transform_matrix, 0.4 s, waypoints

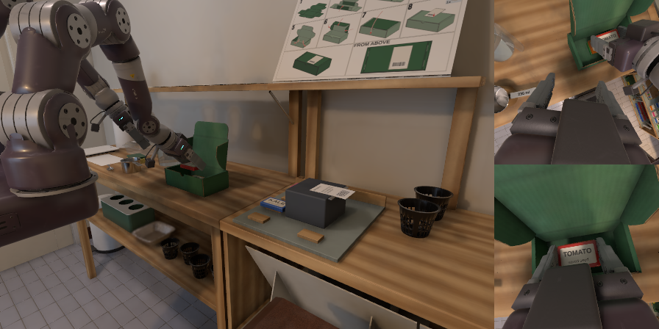R 507 2 882, 70 0 -71, 0 -100 1, 74. L 415 143 957, 48 -28 -83, -51 -86 0, 80. Base. Camera -69 -756 1134, 72 64 -27, 66 -75 -3
right matrix: 0.714 0.003 0.700 0.507 0.007 -1.000 -0.002 0.002 0.700 0.007 -0.714 0.882; gripper: 0.074
left matrix: 0.716 -0.509 0.478 0.415 -0.424 -0.861 -0.282 0.143 0.555 -0.001 -0.832 0.957; gripper: 0.080
base: 0.000 0.000 0.000

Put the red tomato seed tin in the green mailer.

right matrix: 0.711 0.005 0.703 0.523 0.006 -1.000 0.001 0.002 0.703 0.003 -0.711 0.848; gripper: 0.069
left matrix: 0.716 -0.509 0.478 0.415 -0.424 -0.861 -0.281 0.143 0.555 -0.002 -0.832 0.957
